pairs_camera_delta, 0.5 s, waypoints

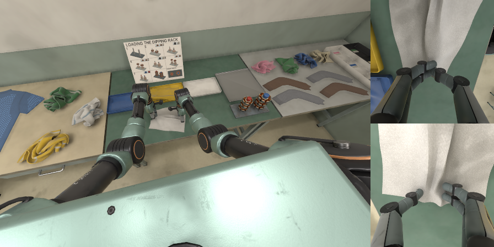R -29 -42 880, -5 48 88, -18 -87 46, 37, tips 0 -26 145, 12 28 146, -12 27 146. L -204 -52 817, 5 47 88, 18 86 -47, 0, tips 0 1 142, 12 1 142, -12 -7 147. Base. Camera 769, 0 -48 -88

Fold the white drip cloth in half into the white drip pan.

R: position x=+0 y=+3 z=+4 grip=+4 thumb thumb_x=+0 thumb_y=-2 thumb_z=+1 index index_x=+0 index_y=+0 index_z=+0 middle middle_x=+0 middle_y=+1 middle_z=+0 | L: position x=+0 y=+0 z=+0 thumb thumb_x=+0 thumb_y=-8 thumb_z=-5 index index_x=+0 index_y=+4 index_z=-2 middle middle_x=+0 middle_y=+13 middle_z=-7
